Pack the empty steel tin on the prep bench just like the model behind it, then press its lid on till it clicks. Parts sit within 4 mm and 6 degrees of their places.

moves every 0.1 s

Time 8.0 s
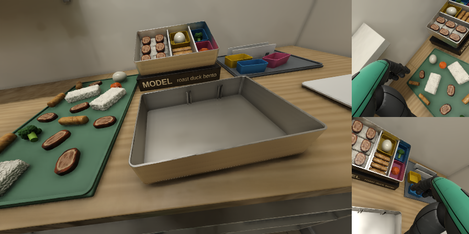C540 R519489305500600499525501597096t515488623i521606624m504606625r487607622l472604602e577482242 L412470305501600500474501403096t515512623i521394624m504394625r487393622l472396602e391483227 E517516

hold
R499500500
R496501499500499502500
R491503499499498505500
R485505498497497508500e501501501
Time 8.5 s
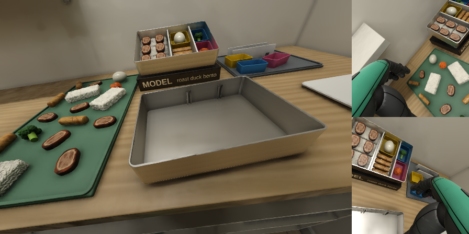C540 R517490304497600499524502597096t515488623i521606624m504606625r487607622l472604602e577482242 L412470305501600500474501403096t515512623i521394624m504394625r487393622l472396602e391483227 E517516

R478508497496496512500e500501501 L500499499
R471508494495496516500e501502501
R466509491493496519500e502504503
R460506488491496523500e502504504
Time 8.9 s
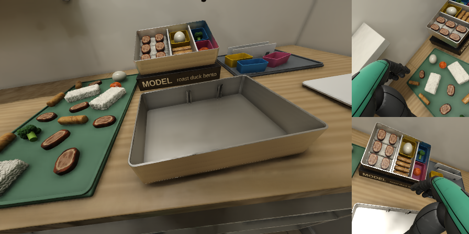C540 R505493302477597490517514598096t515488623i521606624m504606625r487607622l472604602e577483243 L412469305501600500474501403096t515512623i521394624m504394625r487393622l472396602e391483227 E517516

R455504484488496527500e502504504
R452500479484497530500e502506505
R450494476481498532500e502507506
R450487474477500535500e503508506
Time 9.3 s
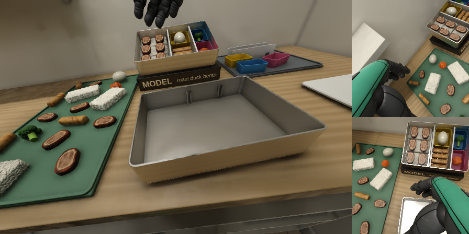C540 R485493293443576470502538592096t515488623i521606624m504606625r487607622l472604602e578485245 L412470305501600500474501403096t515512623i521394624m504394625r487393622l472396602e391483227 E517516

R452478472472502537500e504508505
R457469474467504538500e504509506
R463460478463505539500e504509506
R470455485458507538500e505510506
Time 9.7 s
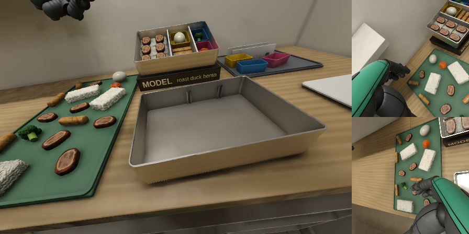C540 R465479281415519452478570568096t515488623i521606624m504606625r487607622l472604602e579488247 L412470305501600500474501403096t515512623i521394624m504394625r487393622l472396602e391483227 E517516

R479452495452508537500e504511507 L500500500
R487450506448509535500e504511507
R496455519444510533500e504512507
R503461530441510531500e504511506
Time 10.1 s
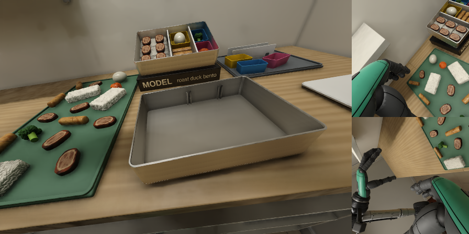C540 R459456284417449477445582515096t515488623i521606624m504606625r487607622l472604602e580492250 L412470305501600500474501403096t515512623i521394624m504394625r487393622l472396602e391483227 E517516

R510471541438510530500e504511506
R516478548435510529500e504508504
R521488550432509528500e505507502
R525497548430509528500
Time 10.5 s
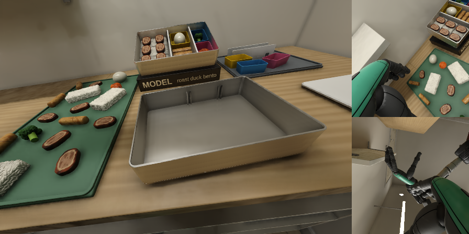C540 R465446305445432548417542464096t515488623i521606624m504606625r487607622l472604602e581495251 L412470305501600500474501403096t515512623i521394624m504394625r487393622l472396602e391483227 E517516

R526508543431508527500
R524517532433507527500
R521526522435507526500
R518533512438507524500
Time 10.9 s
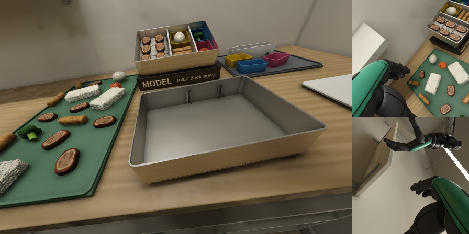C540 R476455321469491594410470467096t515488623i521606624m504606625r487607622l472604602e583496250 L412470305501600500474501403096t515512623i521394624m504394625r487393622l472396602e391483227 E517516

R514537503442507521500e504498496
R511538494447507518500e503495495
R509536487451508515500e503496495
R507534482456508513500e502498497
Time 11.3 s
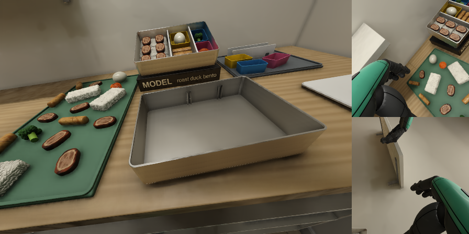C540 R481473320472554579422439514096t515488623i521606624m504606625r487607622l472604602e585495249 L412470305501600500474501403096t515512623i521394624m504394625r487393622l472396602e391483227 E517516

R506531480461507510500e502499498
R506526479466507508500e502499498
R505521478471506506500e501498498
R504517480476505504500
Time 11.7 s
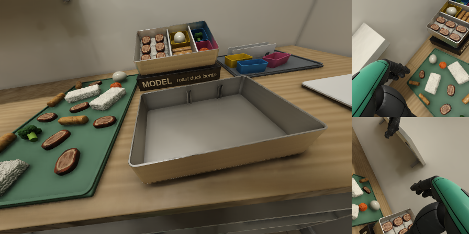C540 R483485310470583547432447551096t515488623i521606624m504606625r487607622l472604602e586495248 L412470305501600500474501403096t515512623i521394624m504394625r487393622l472396602e391483227 E517516

R503512484481504502500
R502508489487503501500
R501504493493502501500
R500502497497501500500
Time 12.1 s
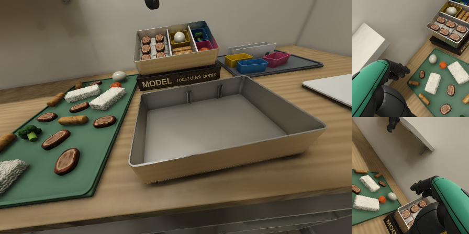C540 R484489304470590530436457563096t515488623i521606624m504606625r487607622l472604602e586494248 L412470305501600500474501403096t515512623i521394624m504394625r487393622l472396602e391483227 E517516

R501500499
hold
R500499500
hold
Ri499500500m500495500r500499500
Ri497500500m500471496r500482501l500495503
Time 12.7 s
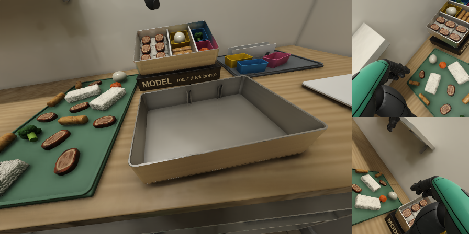C540 R484490304470591530436458564096t515488623i521606624m504605625r487607622l472604602e586494248 L412470305501600500474501403096t515512623i521394624m504394625r487393622l472396602e391483227 E517516

Ri496500500m501446477r501452490l503467506
Ri495500500m502447460r502437461l507440489
Rm502468455r502455449l507442460
Rl502469454
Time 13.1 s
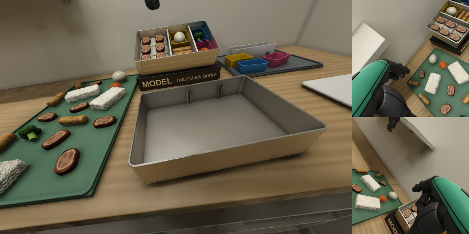C540 R484490304470591530436458564073t515488623i516605624m506546587r489542587l478545592e586494248 L412470305501600500474501403096t515512623i521394624m504394625r487393622l472396602e391483227 E517516

Rm500499489r501498480l501494469
Rm500499496l501501491
Rr500500495l501501496
Rr500500498l501500498 L497505497500497500500
